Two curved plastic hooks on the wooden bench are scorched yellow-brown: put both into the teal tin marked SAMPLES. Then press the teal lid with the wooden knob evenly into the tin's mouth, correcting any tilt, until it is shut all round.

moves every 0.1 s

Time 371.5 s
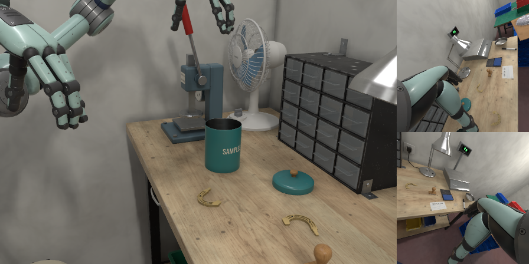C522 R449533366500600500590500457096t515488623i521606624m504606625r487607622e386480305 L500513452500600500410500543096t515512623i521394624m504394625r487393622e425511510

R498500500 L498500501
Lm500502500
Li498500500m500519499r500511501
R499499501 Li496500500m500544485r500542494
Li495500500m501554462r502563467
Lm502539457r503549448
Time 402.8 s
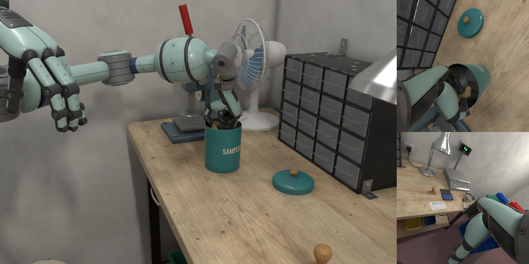C522 R449533365500600500590500457096t515488623i521606624m504606625r487607622e386481304 L510588502442577528418445483005t517468607i519441609m506455563r490456556e438547511

Lt500504500i500497500
Li500495500m500501502r500501502
Lt500501500i499496500m500501506r500502506
Li499498499m500502507r500503507
Li499499499m500500506r500502506
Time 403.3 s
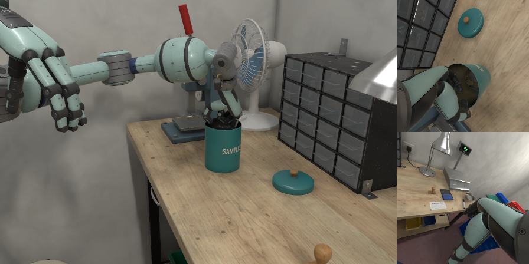C522 R449533366500600500590500457096t515488623i521606624m504606625r487607622e386481304 L510588502442577528418445483009t517470607i519436608m506457569r490459562e438547511

Lm500499505r500501504
Li499500500m500499504r500500503
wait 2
Lm500500501
hold
L499500500
hold
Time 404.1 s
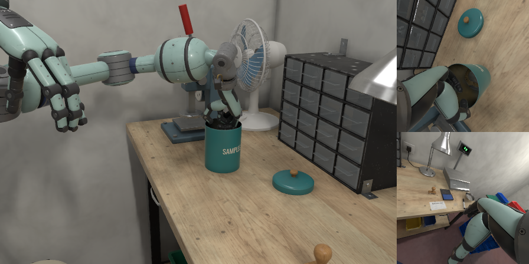C522 R449533366500600500590500457096t515488623i521606624m504606625r487607622e386481304 L510588502442577528418445483009t517470607i518436608m506457574r490460566e438547511

hold
hold
L499478501
L501458499499500499500t500502500i500498500
L514461491497499494500t499506501i499495500
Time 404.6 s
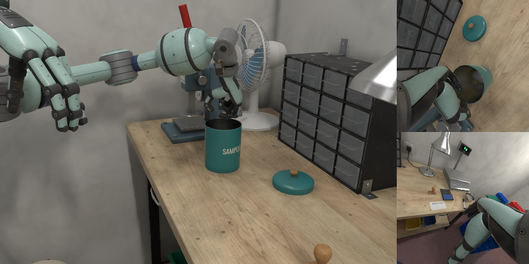C522 R449533366500600500590500457096t515488623i521606624m504606625r487607622e386481304 L512577502444578526417446483011t517471607i518434608m506456574r490460566e440546509

L529477482496498489500t499508501i499493500
L536496478495498486500
L537511477494499485500t500503499e521506481
L534522479494499485500e517507484
L531526481494498485500t500500499e516509485
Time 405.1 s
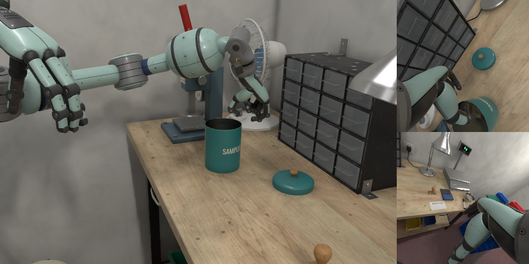C522 R450534365500600500590500457096t515488623i521606624m504606625r487607622e386481304 L533580490465592517407468484021t517478607i517428608m506456574r490460566e448548503

L530529481494498486500
L530530481494499486500
L531531481494499486500
L531531481494498486500
L531529481494498486500
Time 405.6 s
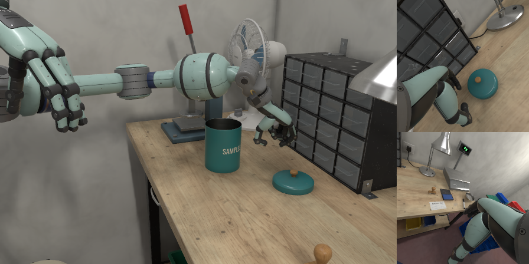C522 R450534365500600500590500457096t515488623i521606624m504606625r487607622e386480304 L552596479489599506402490483021t517478606i517428608m506456574r490460566e452554499

L530527481495499486500
L526521484496499489500
L520514487497499492500
L511507493498499495500
L502502498
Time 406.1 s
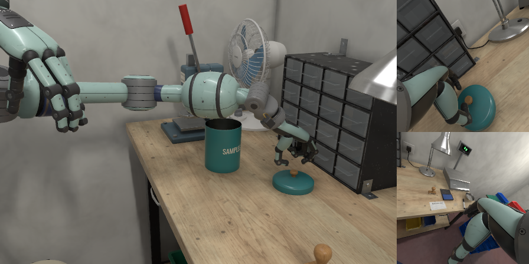C522 R450534365500600500590500457096t515488623i521606624m504606625r487607622e386480304 L565605472503600501402503481021t517478606i517428608m506456574r490460566e457560493

L498499501500500499500
hold
L497500501
L498506500
L499512499
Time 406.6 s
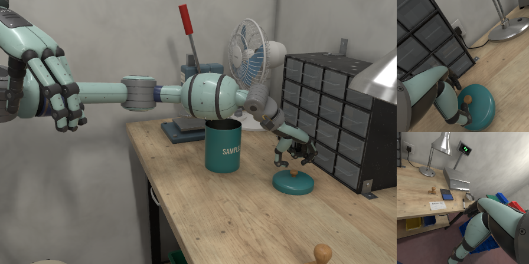C522 R449533365500600500590500457096t515488623i521606624m504606625r487607622e386480304 L564606472504600501402504482021t517478606i517428608m506456574r490460566e456560493

L499513499
L498511500
L497509501
L498507501
L498503500
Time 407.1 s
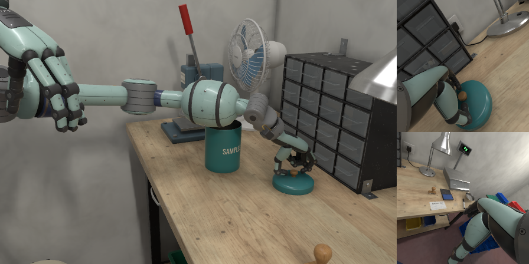C522 R449533366500600500590500457096t515488623i521606624m504606625r487607622e386480304 L565612472504600501402504482021t517478606i517428608m506456574r490460566e456562492

hold
hold
Lt500498500i500502500
Lt501495500i501505500
Li501505500
L498499501i500505500
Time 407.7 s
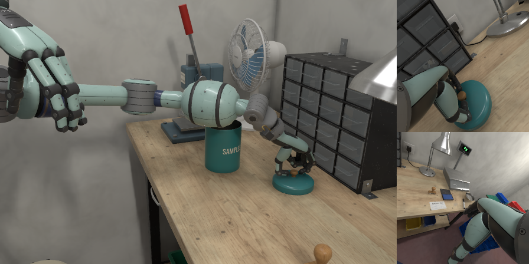C522 R449533366500600500590500457096t515488623i521606624m504606625r487607622e386480304 L565612472504600501402504482014t518474606i517433608m506456574r490460566e456562492

Lt500498500i500505500
Li501505500
Lt500498500i501505500
Lt500497500i501505500
Lt500498500i500501500
Lt500497499i500503498m500500499r500500499
Lt500494497i501507496m500500497r500500497
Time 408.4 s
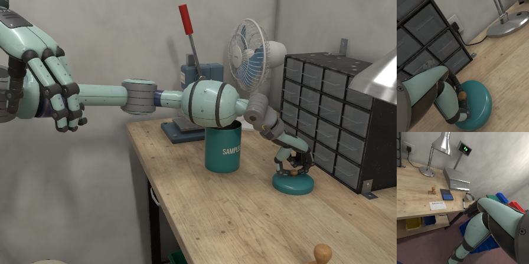C522 R449533365500600500590500457096t515488623i521606624m504606625r487607622e386480304 L565612472504600501402504482009t517471607i518438608m506456574r490460566e456562492

Lt501492496i502510495
Li502509495m500500497r500500497
Lt501491496i502511495m500500497r500500497
Lm500500497
Lm500500497r500500497
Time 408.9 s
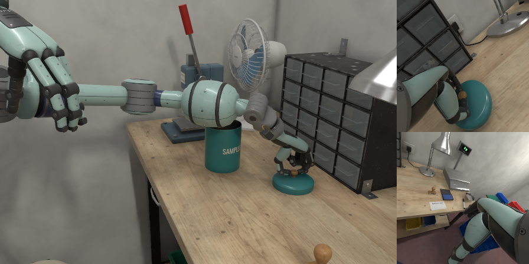C522 R449533365500600500590500457096t515488623i521606624m504606625r487607622e386480304 L565612472504600501402504482006t518469606i519439608m506456569r490460561e456562492

hold
L498499500m500500497r500499497
L498495500
L498489501m500500497r500499498e510497488
L495478503500498500500
